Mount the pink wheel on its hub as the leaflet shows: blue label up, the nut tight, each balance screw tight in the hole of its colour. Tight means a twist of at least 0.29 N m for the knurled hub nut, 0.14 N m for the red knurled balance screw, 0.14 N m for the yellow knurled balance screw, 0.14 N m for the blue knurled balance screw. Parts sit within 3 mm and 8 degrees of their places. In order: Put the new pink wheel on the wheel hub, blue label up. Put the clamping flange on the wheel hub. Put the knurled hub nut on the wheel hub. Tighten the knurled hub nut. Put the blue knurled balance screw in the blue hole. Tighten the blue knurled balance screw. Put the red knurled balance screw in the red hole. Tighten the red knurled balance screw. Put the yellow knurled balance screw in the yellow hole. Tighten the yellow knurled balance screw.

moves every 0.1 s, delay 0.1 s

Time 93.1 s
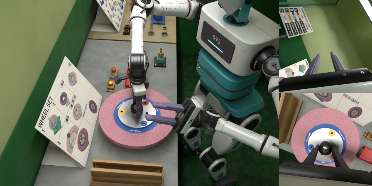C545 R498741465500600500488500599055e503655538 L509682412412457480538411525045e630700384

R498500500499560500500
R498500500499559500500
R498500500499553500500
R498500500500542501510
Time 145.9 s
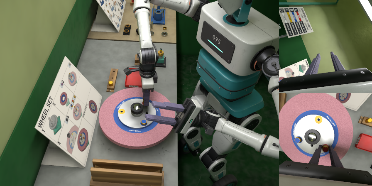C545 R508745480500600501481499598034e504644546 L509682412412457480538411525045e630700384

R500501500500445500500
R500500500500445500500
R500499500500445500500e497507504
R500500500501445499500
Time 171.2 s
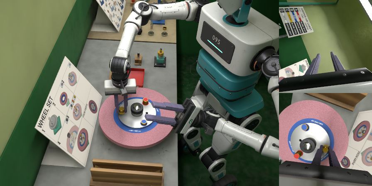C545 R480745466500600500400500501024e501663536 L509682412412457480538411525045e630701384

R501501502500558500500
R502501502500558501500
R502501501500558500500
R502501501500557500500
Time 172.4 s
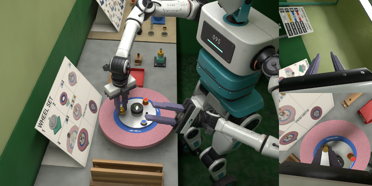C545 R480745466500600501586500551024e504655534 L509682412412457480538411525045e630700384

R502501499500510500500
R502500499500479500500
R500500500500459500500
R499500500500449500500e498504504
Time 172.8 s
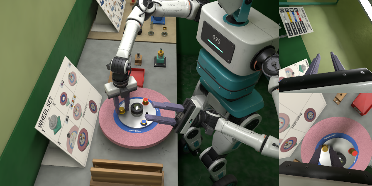C545 R481746466500600501587500550034e504655533 L509682412412457480538411525045e630700384

R500500500500445500500
R500500500500445500500
R500500500500445500500
R499500500500445500500
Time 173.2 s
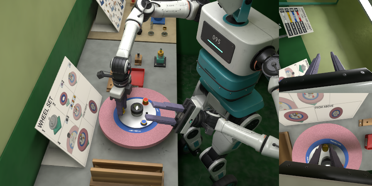C545 R481746466500600500523500597034e503657535 L509682412412457480538411525045e630700384

R500500500500445500500
R500500500500445500500
R500500499500445500500
R500500500501445500500e500502500
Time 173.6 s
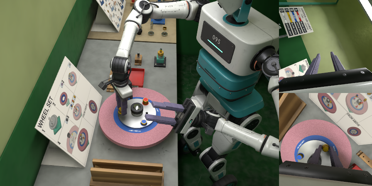C545 R481746466499600500443500582034e502660536 L509682412412457480538411525045e630700384

R500500500501445500500
R500500500500445500500
R500501500500445499500
R500500500500445499500
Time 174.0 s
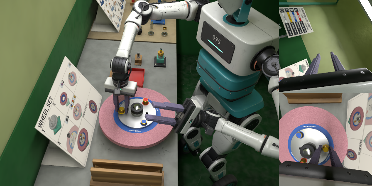C545 R481746466500600500401500514034e501662537 L509682412412457480538411525045e630700384

R500500500500445500500
R500500500501445500500
R500500500501445500500
R500500500500445500500
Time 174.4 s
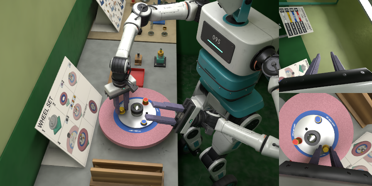C545 R481746466500600501423500436034e501665537 L509682412412457480538411525045e630700384

R500500500500445500500
R500500500500445500500e500499500
R500500500500445500500
R500500500500445500500
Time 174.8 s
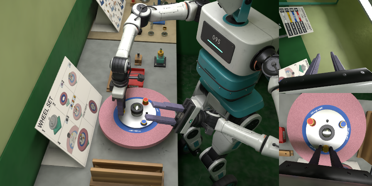C545 R481746466500600500495500400034e500666538 L509682412412457480538411525045e630700384

R500501500501445500500
R500500500501447500466
R500500500501458500500
R500500500500471500500
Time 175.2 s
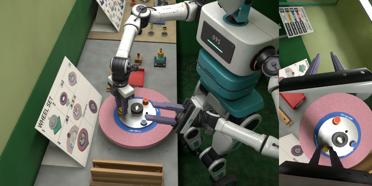C545 R481746466500600500562500422034e500667538 L509682412412457480538411525045e630700384

R500500499500484500500
hold
hold
hold
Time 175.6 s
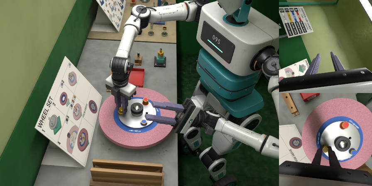C545 R481746466500600501581501442024e500668538 L509682412412457480538411525045e630700384

hold
R500500499499519500500
R500500499499538500500
R500500499500549500500
R500500499499555500500
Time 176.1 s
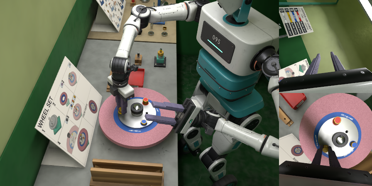C545 R481746466500600501555501416024e500668538 L509682412412457480538411525045e630700384

R500500500499557501500e500494499
R500500500500558500500
R500500500499558500500
R500500500499558501500
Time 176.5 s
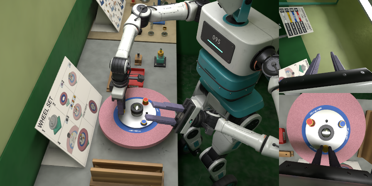C545 R481746466500600501483501401023e501666537 L509682412412457480538411525045e630700384

R500500501500558501500
R500500501500558500500e501494498
R500500501500557501500
R500500501500557501500
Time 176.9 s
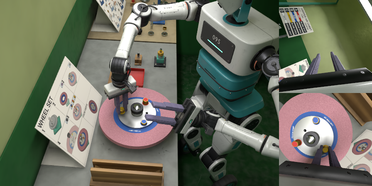C545 R481746466500600500409500459023e501665537 L509682412412457480538411525045e630700384

R501500502500558500500
R501500502500558501500
R501500502500558501500
R502500502500558501500e502492499
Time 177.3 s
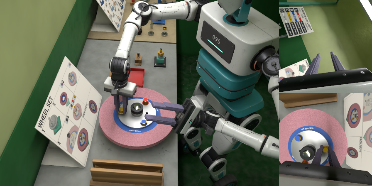C545 R480746466500600500410500543024e501663536 L509682411412457480538411525045e630700384

R502500502500558500500
R502500501500557500500
R502500501500557500500
R503500501500558500500
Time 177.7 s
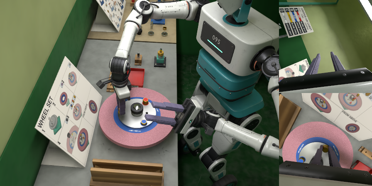C545 R480746466500600500475500597023e502660536 L509682412412457480538411525045e630700384

R503500501500558500500e503491497
R503500500500557500500
R503500500500557500500
R502500500500557500500
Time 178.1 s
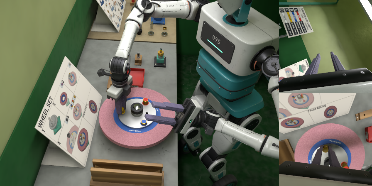C545 R480746466500600500549500587023e503657534 L509682412412457480538411525045e630700384

R502500500500552500500
R502500499499541501510
R502500499500510501500
R502500499500478500500
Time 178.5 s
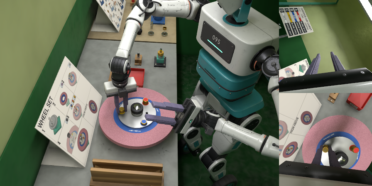C545 R480746467500600500595500530024e504655534 L509682412412457480538411525045e630700384

R502500499500457500500
R499500501500448500500
R499500500500445500500
R500500500500444500500e498504501
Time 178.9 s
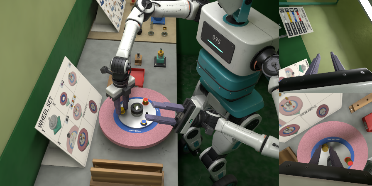C545 R481746466500600500567500574033e503657535 L509682412412457480538411525045e630700384

R500501500500444500500
R500500500500444500500
R499500500500444500500
R500500500500444500500
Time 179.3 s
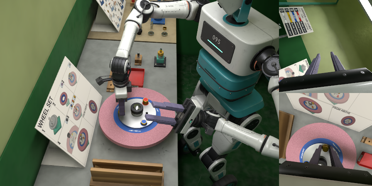C545 R481746466500600500479500598033e502659536 L509682412412457480538411525045e630700384

R500500500500444500500
R500500500501444500500
R500501500501444500500
R500500500500444500500
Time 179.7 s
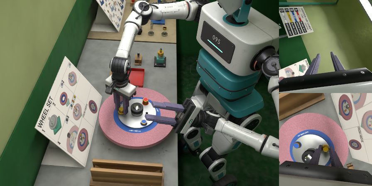C545 R481746466500600501413499549033e502662536 L509682412412457480538411525045e630700384

R500500501500444500500e499501502
R500500500500444500500
R501500499500444500500
R500500500500444499500
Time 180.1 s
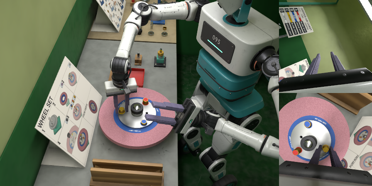C545 R481746466499600500405499468033e501664537 L509682412412457480538411525045e630701384

R500500500501444500500
R500500500501444500500
R500500500500444500500
R500500500500447500466
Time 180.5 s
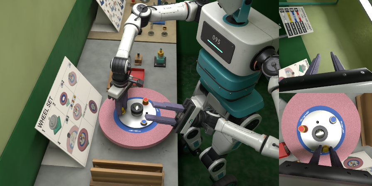C545 R481746466500600500462500408033e501666537 L509682412412457480538411525045e630700384

R500500500500457500500
R500500500501470500500
R500500500501485500500
R500500500500495500500
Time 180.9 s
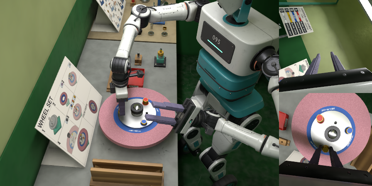C545 R481746466500600500515500401033e500667538 L509682412412457480538411525045e630700384

hold
hold
hold
hold
R500500500500518500500e501495500
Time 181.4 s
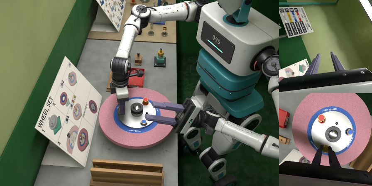C545 R481746466500600500519500402024e500668538 L509682412412457480538411525045e630701384

R500500500500538500500
R500500500500549500500
R500500500499554500500
R500500501499557500500
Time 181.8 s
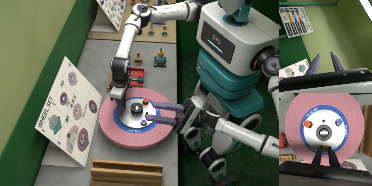C545 R481746466500600500463500407024e501666537 L509682412412457480538411525045e630700384

R500500501500558500500
R500500501500558500500
R500500501500558501500e502492500
R501500502500558501500
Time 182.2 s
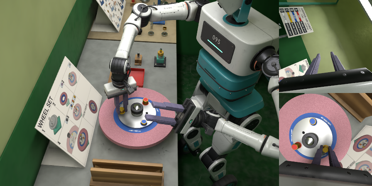C545 R481746466500600500405500469024e501665537 L509682412412457480538411525045e630700384

R501501502500558501500
R501500502500558501500
R501500502500558501500
R502501502500558500500
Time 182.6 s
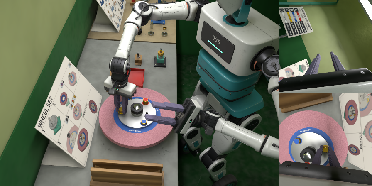C545 R480746466500600500410500543024e502663536 L509682412412457480538411525045e630701384

R502501501500558500500
R502501501500558500500e503490497
R502501501500558500500
R503501501500558500500
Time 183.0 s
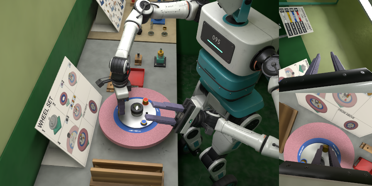C545 R480746466500600500485500599024e502660535 L509682412412457480538411525045e630700384

R501500500500557500500
R499500501500547500500
R499500501500533500500
R500500501500518500500
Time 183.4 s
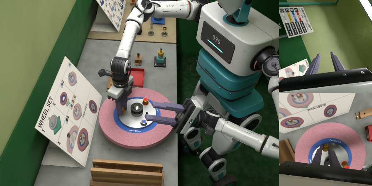C545 R481746466500600500555500584024e503657534 L509682411412457480538411525045e630700384

R500500501500507500500
hold
hold
R500500501500501500515
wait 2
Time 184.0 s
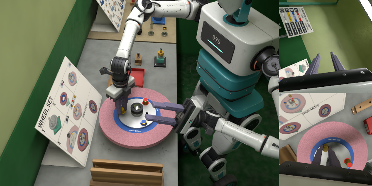C545 R481746466500600500563500578024e503657534 L509682412412457480538411525045e630700384

hold
R500500500500500500500
hold
R500492500
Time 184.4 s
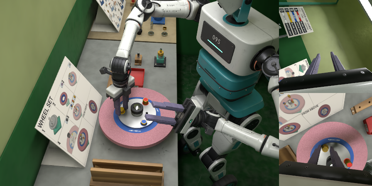C545 R481746466500600500563500577039e503657535 L509682412412457480538411525045e630700384

R500477500
R501464504500500500540
R501457511500500500540
R502456522500500500540
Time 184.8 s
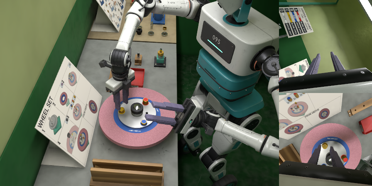C545 R481735468500600500563500577041e504652536 L509682412412457480538411525045e630700384

R502461534500500500539
R503470543
R503478548
R503486548501500499500
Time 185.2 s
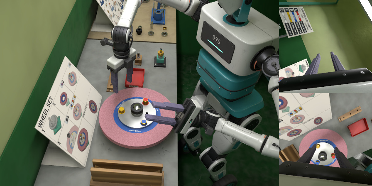C545 R482719483499600499563501577079e504641552 L509682412412457480538411525045e630700384

R503492543
R502497530
R501499514
R500500503
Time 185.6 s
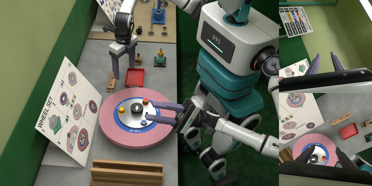C545 R483716499499600499563501577090e505638569 L509682412412457480538411525045e630700384

hold
hold
hold
hold
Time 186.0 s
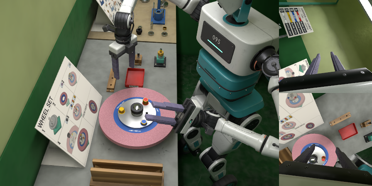C545 R483716499500600500563500577090e505638570 L509682412412457480538411525045e630700384

hold
hold
hold
hold
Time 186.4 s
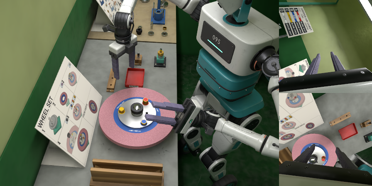C545 R483716499500600500563500577090e505638570 L509682412412457480538411525045e630700384

hold
hold
hold
hold
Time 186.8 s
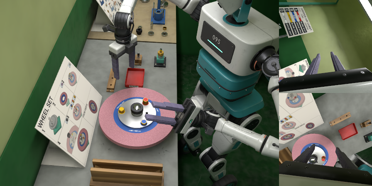C545 R483716499500600500563500577090e505638570 L509682412412457480538411525045e630700384

done
